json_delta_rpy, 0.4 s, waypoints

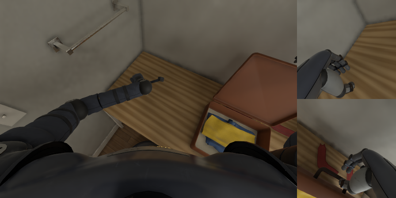R 484 -683 1225, -41 25 -88, 75 -46 -48, 21, tips 15 29 125, 24 65 125, 6 65 125, -10 40 66, -21 39 60. L 543 55 968, 19 5 -98, -90 -40 -19, 31, tips 14 -24 124, 21 -70 125, 4 -70 125, -12 -70 121, -28 -72 110. Base. Head 0 63. Camera 113 -1 1587, 45 0 -89, 0 -100 0

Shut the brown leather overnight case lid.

{"right": {"position": {"x": -17.3, "y": 14.4, "z": -51.3}, "thumb": {"thumb_x": -0.2, "thumb_y": -0.3, "thumb_z": 0.0}, "index": {"index_x": 0.0, "index_y": 0.1, "index_z": 0.0}, "middle": {"middle_x": 0.2, "middle_y": 0.4, "middle_z": 0.1}, "ring": {"ring_x": -0.8, "ring_y": 0.1, "ring_z": -0.4}, "little": {"little_x": 0.3, "little_y": 0.0, "little_z": 0.1}}, "left": {"position": {"x": 0.1, "y": 0.4, "z": -0.1}, "thumb": {"thumb_x": 0.1, "thumb_y": -0.2, "thumb_z": 0.0}, "index": {"index_x": 0.0, "index_y": 0.4, "index_z": -0.1}, "middle": {"middle_x": 0.0, "middle_y": 0.4, "middle_z": 0.0}, "ring": {"ring_x": 0.0, "ring_y": 0.6, "ring_z": 0.0}, "little": {"little_x": 0.0, "little_y": 0.5, "little_z": 0.0}}}
